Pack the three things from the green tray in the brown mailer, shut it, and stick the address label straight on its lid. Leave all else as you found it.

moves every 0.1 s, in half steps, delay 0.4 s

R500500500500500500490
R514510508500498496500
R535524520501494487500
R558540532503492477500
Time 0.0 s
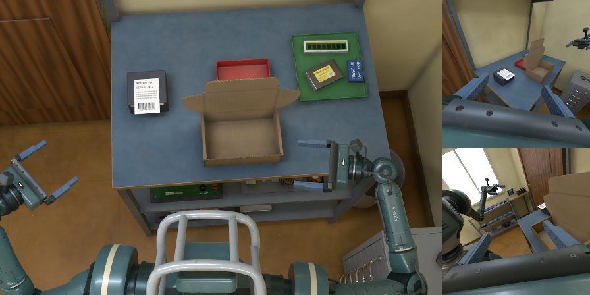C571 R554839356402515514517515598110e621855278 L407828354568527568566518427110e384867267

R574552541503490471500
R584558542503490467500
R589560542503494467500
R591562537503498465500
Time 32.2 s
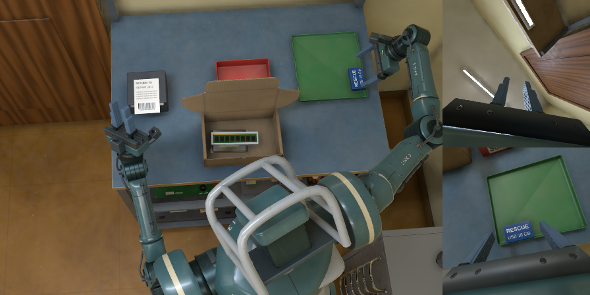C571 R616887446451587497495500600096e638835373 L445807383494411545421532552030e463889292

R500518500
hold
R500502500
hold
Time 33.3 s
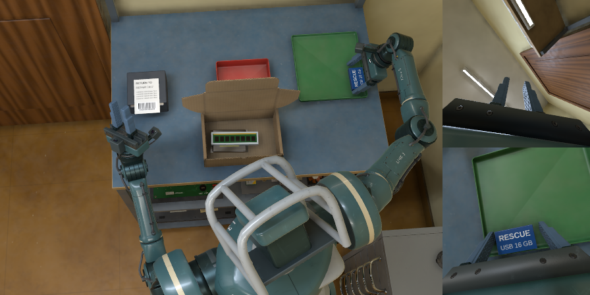C571 R613901446458590496492500600091e634840374 L445807383494411545421532552030e463889292

R501502498498500499495
hold
R500502500500500500495
hold
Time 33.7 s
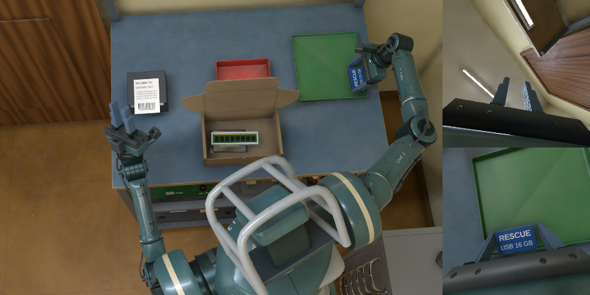C571 R613901446457590497492500600082e634840374 L445807383493411545421532552030e463889292

hold
R498490499498500499495 L501502503501498503500
R496470499 L505504504505496509500
R486442498500498500500 L510508508512492518500
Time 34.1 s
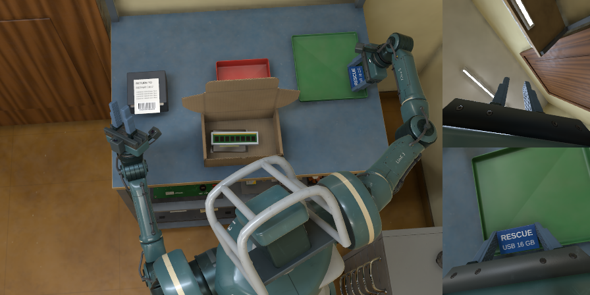C571 R613901446458591496492500600075e634840374 L445807383493411545421532552030e463889292

R470418494502496501500 L514512512518488525500
R454406490500494500500 L518516514520486530500
R442406488500494500500 L519516512520484530500
R432410486500494500500 L520518510520484530500
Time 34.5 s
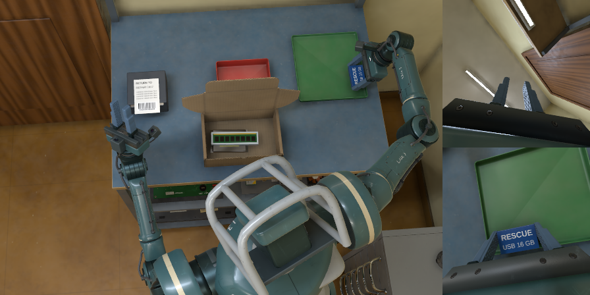C571 R613897446458591496492501600074e635839374 L445807384496410543418528551030e463888292

R426416485499492502500 L523518507520486532500
R422420484499492502500 L526518506520486532500
R418424480499492502500 L526516506520486532500
R418426474500494500500 L526516506520486532500
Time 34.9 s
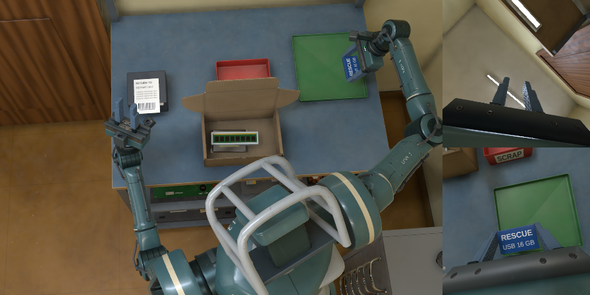C571 R603878444459591495488500599074e638833373 L449811386511405530410503544030e459885299

R418430467500496500500 L526516506520486532500
R421436455501498498500 L528518505522486530500
R424442442501502498500 L528516505522486530500
R432452427499506497500 L529516503522486532500
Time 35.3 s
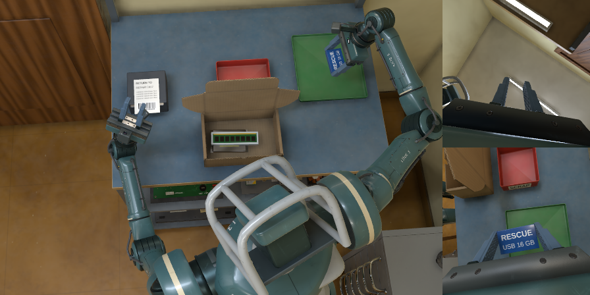C571 R586861440459591492482500598074e635831376 L455814388531407518408476532030e456881305

R440462418499510497500 L529514503520486532500
R448474408500516496500 L530516506520486530500
R457486399500518496500 L529514507522488530500
R459500399500518496500 L529514507524488531500
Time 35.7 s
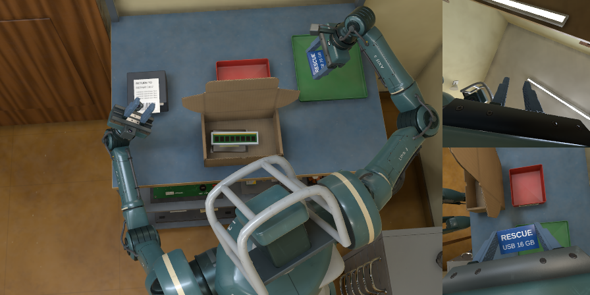C571 R570849430460592493482500598074e633829379 L460818389549413508414452517030e452877311

R451512403499518497500 L528512505525488529500
R437526415498514499500 L527514507525488529500
R424540433497508501500 L527512509525488529500
R415552455 L528512511525488529500
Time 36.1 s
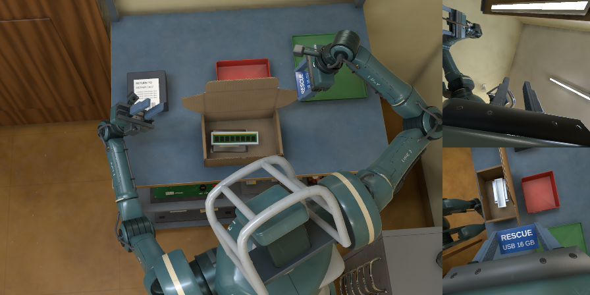C571 R559844410463593498494500600074e635828377 L466821390567426500426433500030e449871316

R410560477499498504500 L526512510526490528500
R408564493500494506500 L526512510526490528500
R410568503501492509500 L526512510526490528500
R412570505501492509500 L525510512528490526500
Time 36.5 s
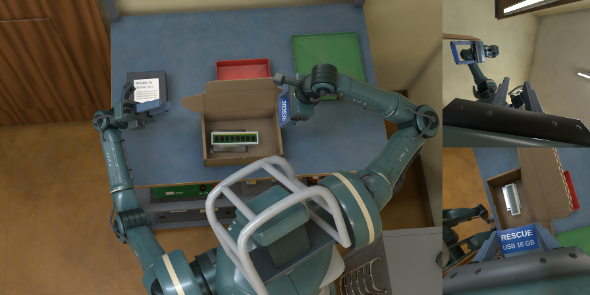C571 R546850394464593501502500600074e633830379 L472824391581442495442421480030e446866321

R413572506501492507500 L523510512528490526500
R423568504500494504500 L521508513525492523500
R439558501501496503500 L515508510520494519500
R462538502501498503500 L510504506513498512500
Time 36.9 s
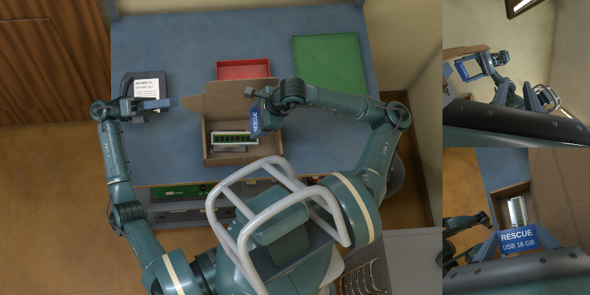C571 R527864393460592499498501600074e619841385 L478826394591460492460417461030e444860325

R484518502
L502500501501500503500
hold
hold
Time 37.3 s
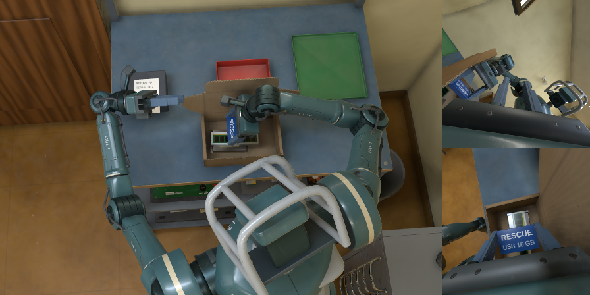C571 R512877393458591497494500600074e606849387 L482828396597476491475420445030e443856328

R501526498
R501552496
R501568496
R501564498
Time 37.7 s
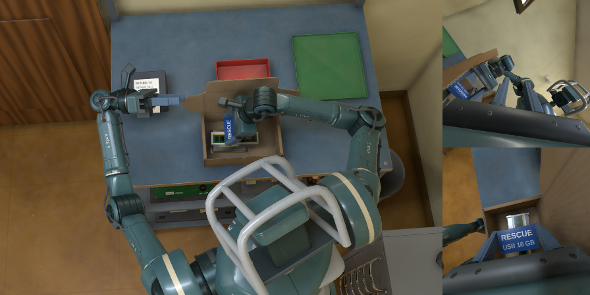C571 R511878394458591497494500600074e605851387 L482828396597478491477420444030e443855328

R501552498
R500536500
R500518500
hold
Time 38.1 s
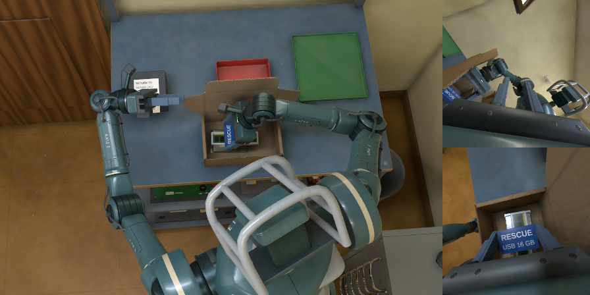C571 R511889393458591497494500600074e606854384 L482828396597478491477420444030e443855328

hold
hold
R500498500500500500516
hold
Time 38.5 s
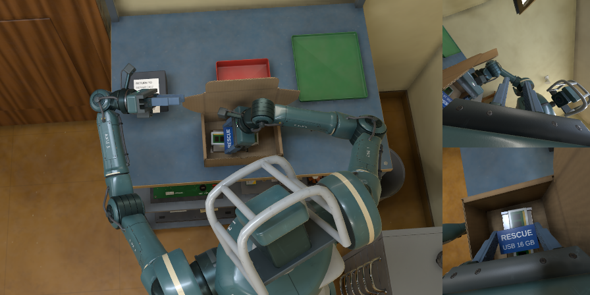C571 R511895393458591497494500600074e607857382 L482828396597478491477420444030e443855328

hold
hold
R502486501 L502500501504498501500
R504458500 L505502504509498506500
R514428497499496502500 L510506508516496513500
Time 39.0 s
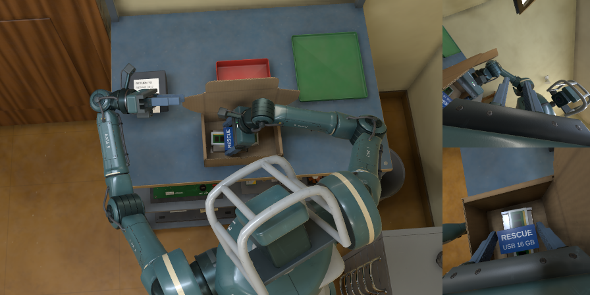C571 R511895393458591497494500600087e607857382 L482828396597478491477420444030e443855328

R530408495500492506500 L515508510522496520500
R548404493498488510500 L516510513527496524500
R564408491497486512500 L514510514529496525500
R575416489497482514495 L511510515529496525500
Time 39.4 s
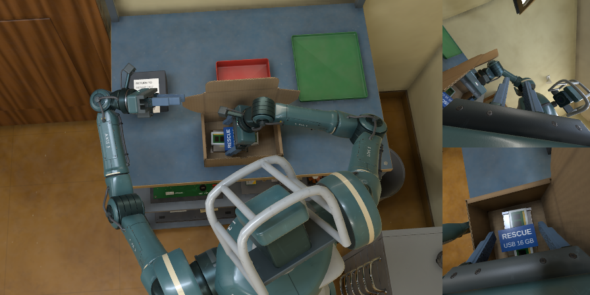C571 R511892393458591497494500600090e608855383 L483829396598480491478422442030e443854328

R585426487498478516500 L509512514529498525500
R591434489495478517500 L507510514529500525500
R594438492493478519495 L507512514529500525500
R594440503492480520500 L505510515529500525500
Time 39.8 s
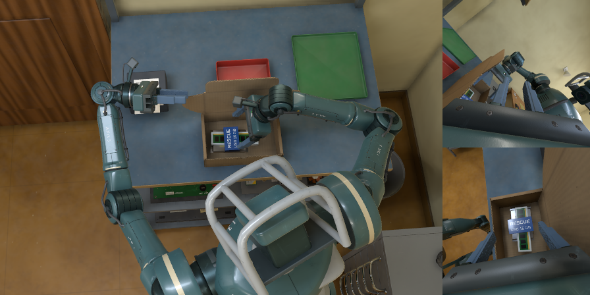C571 R521872391452588493486500599090e617847383 L486830399600497492492431428030e442850331

R591440519490484524495 L503512514529500525500e501484509
R580448543489490528500 L502510516529502525500
R562458570489498532495 L502510516529504525500
R549480588489508532500 L500510517529504525500
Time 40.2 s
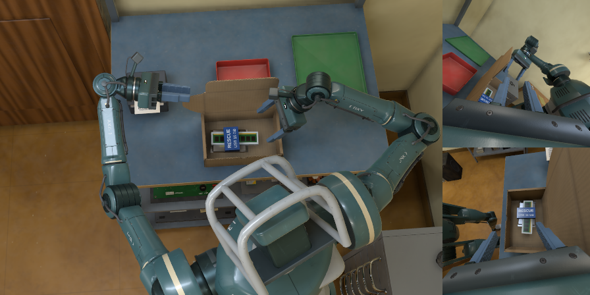C571 R539857389444581483471500596080e637834373 L487833402599516494503448415030e442845333

R537504595490518530495 L498512516526504526500
R531528588491526527500 L498510516526506526500
R528544580493532523495 L500510517526506526500
R525548566494530519500 L507510516523506522500
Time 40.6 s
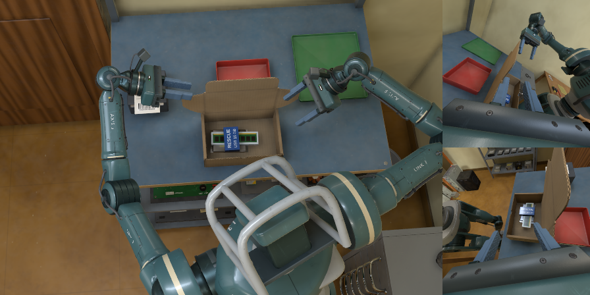C571 R556846397430567474464500593070e649820362 L488835405594534498509469405030e442841335

R520544551498526516495 L514512514519506518500
R513530533500518511500 L514508508513504512500
R507514516500508504495 L507504503
R501502503500502500500
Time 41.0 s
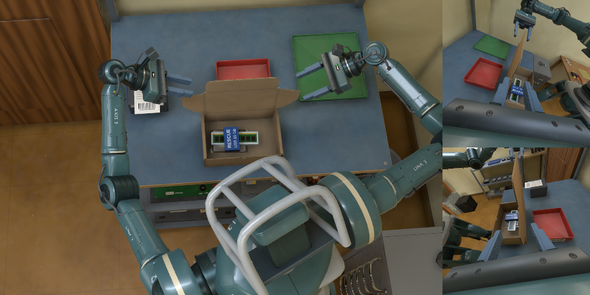C571 R563850416415549483481500598060e649821361 L488837409586550503509490401030e442836336

R498500499501500498495
hold
R500500500500500500496
hold
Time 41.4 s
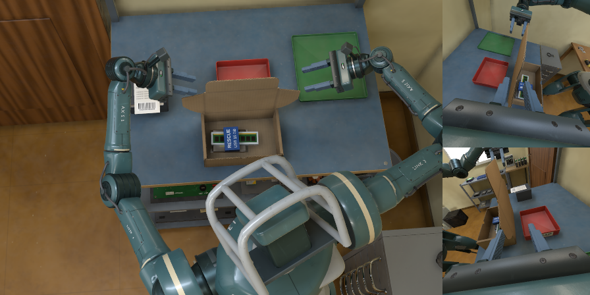C571 R566856424409542494494500600050e649822361 L490839411582557505507500400030e442835337

hold
Re499514497
Re500524496
Re500528494
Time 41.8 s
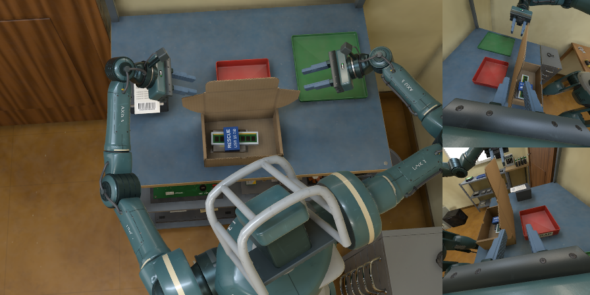C571 R566856424410542494494500600041e649822361 L490839411582557505507500400030e442835337

Re498536495
Re494548493
Re490558492
Re486564492
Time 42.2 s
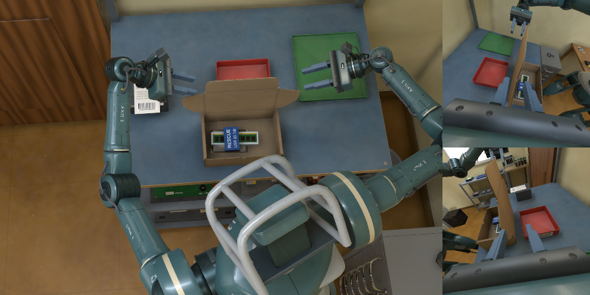C571 R566856424410542494494500600041e649824360 L490839411582557506507500400030e442835337

R500500500e479568494
Re474568496
Re479548498
R500500500
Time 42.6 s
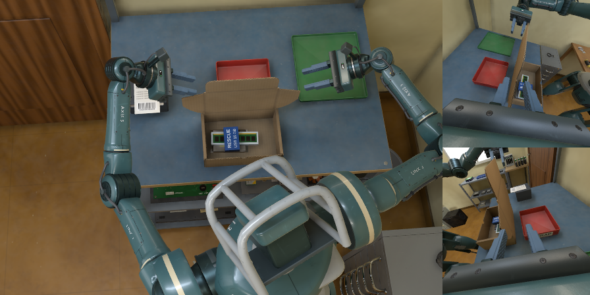C571 R566856424410542494494500600041e648834359 L490839411582557505507500400030e442835337

hold
hold
R493504501500500500497 L519506501
R486506503 L538512502500502500497
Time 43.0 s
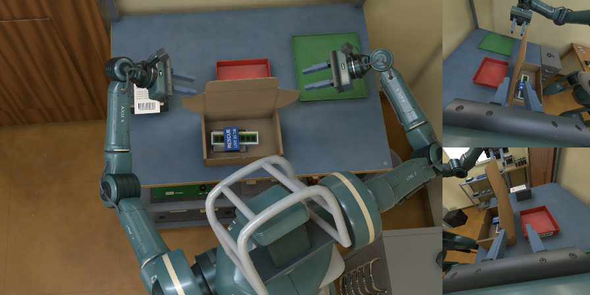C571 R566856423409542494494500600041e644846358 L490839411582557505507500400030e442835337

R480510503 L549524502
R476510501 L551530503500500500496
R473512498 L549536502
R475510497 L546534503500500500488
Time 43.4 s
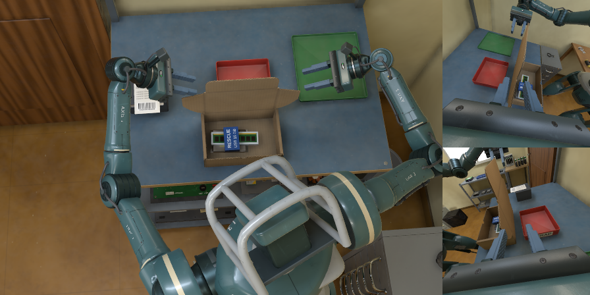C571 R566857424410542494493500600038e643847358 L491839411582557506507500400030e443836337

R484508498 L538528502
R491504501 L527518502500500500485
L514510502
L508506501
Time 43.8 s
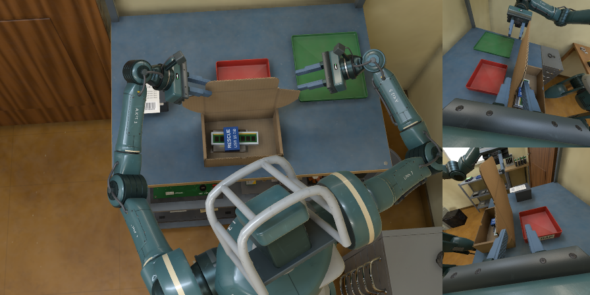C571 R561859424410542494493500600038e641849360 L501845411582557505506500400023e447840338

R500502500
R499502497
R496502477
R492500456
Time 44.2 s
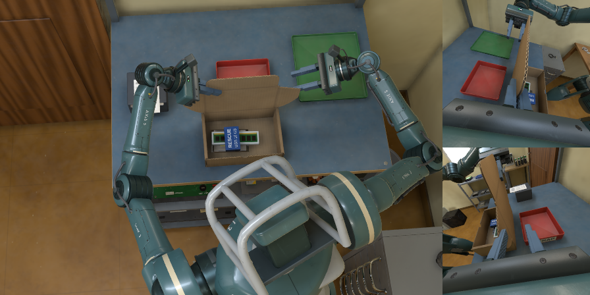C571 R558860423410542494493500600038e641849360 L507849412582557505506500400003e449842338

R477500445
R458500449
R442500466
R431500483
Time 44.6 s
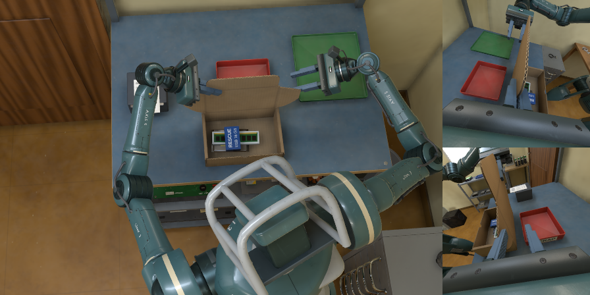C571 R558860422410542494494500600037e641849359 L507849412582557505506500400002e449842338

R431500496
R434498497500500500488
R452498500
R473500502499502502478
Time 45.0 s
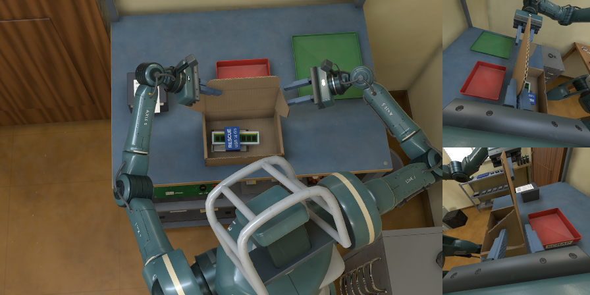C571 R551860412410542494493500600038e644849355 L507849411582557504505500400002e449842338

R490502504
R495502502500500500482
R497502501
R497502501
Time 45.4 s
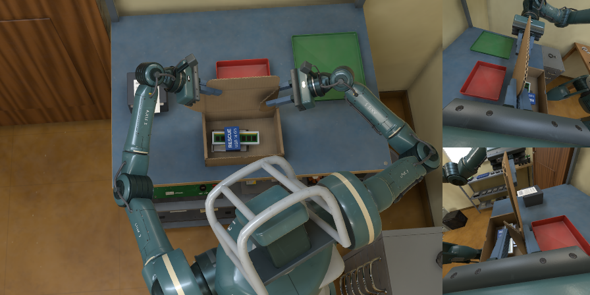C571 R538860411410543494493500600026e638852361 L507849412582557504506500400002e449842338

hold
hold
R497502501
hold
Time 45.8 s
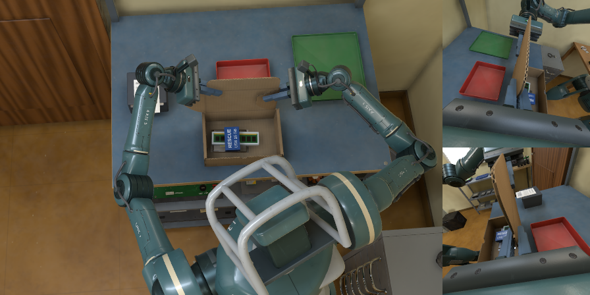C571 R537860412410542494494500600009e637853362 L507849411582557504504500400002e450842338

hold
L501506503500496500510
hold
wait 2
L494496500500500500511
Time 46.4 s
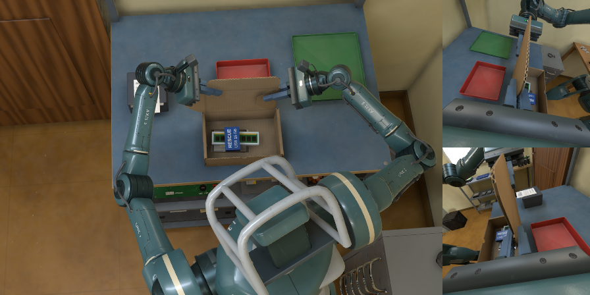C571 R537860413410542494493500600008e637853362 L507849411582557504505500400002e450842339

L487492499
L466478499
L436464498
L416464505502500501487
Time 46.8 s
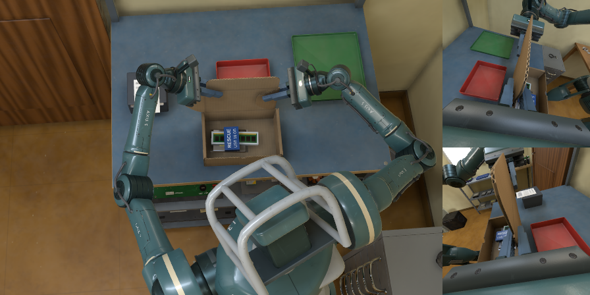C571 R537860413410542494494500600008e637853363 L508850412582557505506500400017e449842338

L412482516
R499502502500500500500 L426520522500500500488
L449564514
L474584494500500500495
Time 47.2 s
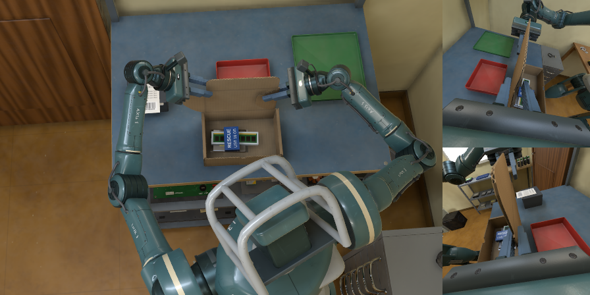C571 R537860413410542494494500600008e637853363 L498844411582557505506500400023e446839338

L489576470e483566467
R500502500 L506550453
R501502498502502501500 L526524441
R500502496506502500500 L545512441
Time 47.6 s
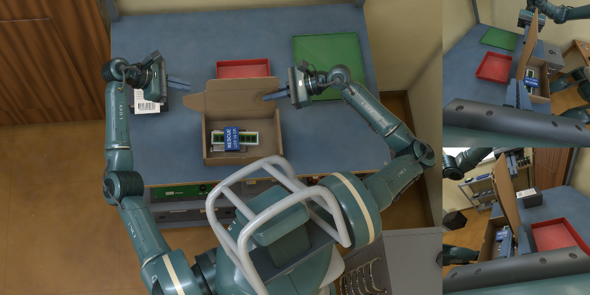C571 R537860413410542494493500600008e637853363 L485851414582557505506500400000e444834338

R500502489514502502500 L558510448
R500504483521502502500 L555512460497502501500
R502504479525502502500 L540514471
R502506479527502502500 L527514476
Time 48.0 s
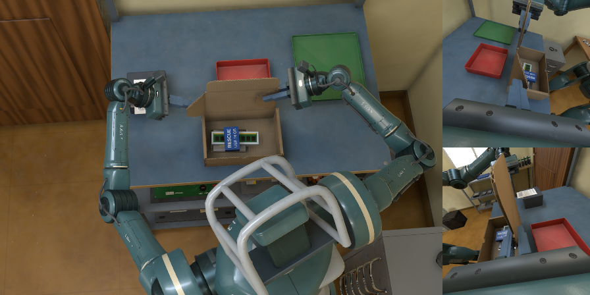C571 R537860412409542494493498600008e637853362 L487860405582557506507501400000e440848330

R501508477529502503500 L516514481500500500500
R501508477530502501500 L510514480
R501510477528502500500 L506516481
R501512477527500502500 L505518483
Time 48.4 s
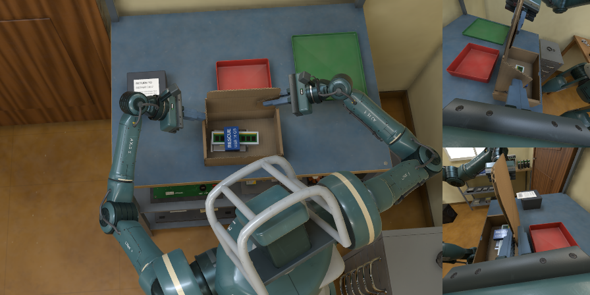C571 R537860408409542501493483598008e640852358 L496862397582558505506500400000e439856324

R501512477529500503500 L505518483
R501514477529500503500 L502520484
R501514477528500500500 L502520484
R500516478527500502500 L500522485
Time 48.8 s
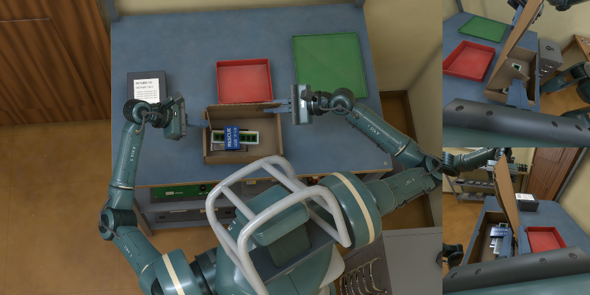C571 R537862404409539510494463593008e644852351 L498865393582557505506500400000e438859320

R502516479527500502500 L499522487
R501518481527500502500 L498522488
R500518483527500502500 L500522489
R502518486525500502500 L500522489
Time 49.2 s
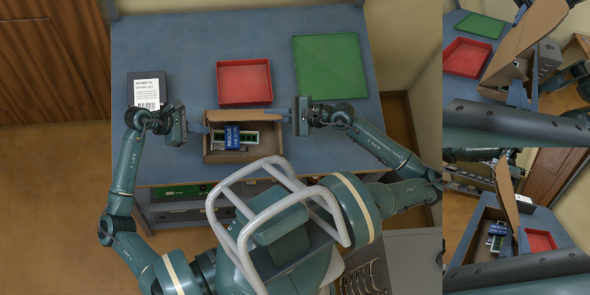C571 R538864399408535518495445583008e646855343 L498869389582557505506500400000e437862317

R501516487522500500500 L499518493
R501512492514500502500 L498512495
R501506496506500500500 L499506497
hold
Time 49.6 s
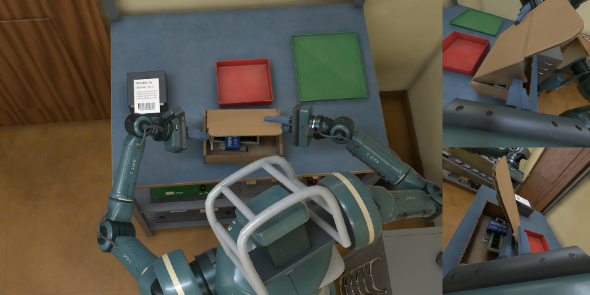C571 R538868395408530524496429571008e645860334 L498874387582557505506500400000e436865313

hold
hold
L484478498499500502500
L470452494500498504500
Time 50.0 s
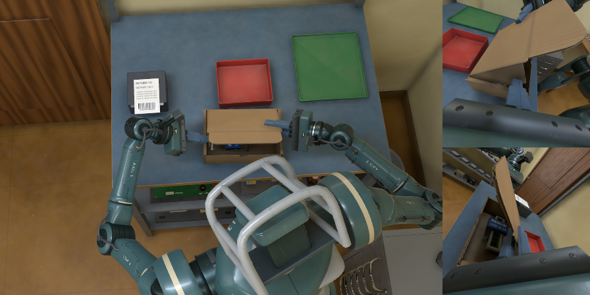C571 R538869394408527527496423564008e644862329 L497876386582557505506500400000e436866312

L471424493500498506500e478472511
L485408490498498510500e483464521
L503398493499496513500
L522400494499494513500
L551420492499494513500
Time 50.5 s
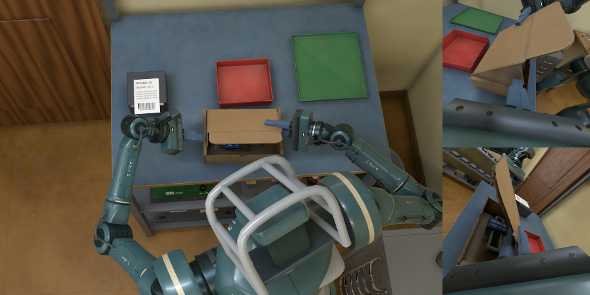C571 R538869394408527527496423564008e644862329 L494872385581558506507500400000e434864312

L574444493497492514500
L590472495497490512500
L597492496498490510500
L595508493499490508500
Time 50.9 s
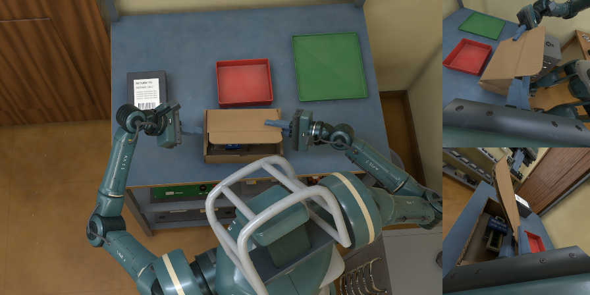C571 R538869394408527527496423564008e644862329 L494852383576565508510500400000e431855317

L588516490499488508500e543506528
R500502500 L575526480499484504500e534520512
L561536473500480500500e522532494
R501502498502500501500 L538544470501478498500
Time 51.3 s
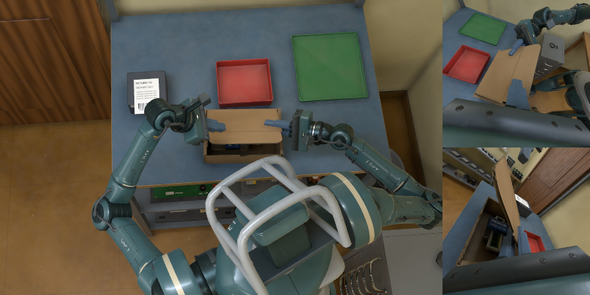C571 R538869394408527527496423564008e644862329 L511844381569572511516500401000e436850326

R501504498 L518544471501476496500
R498502499502500501500 L507546473502474494500
R497500501502502501500 L503548477502474494500
R499498502501504503500 L502552484502474494500
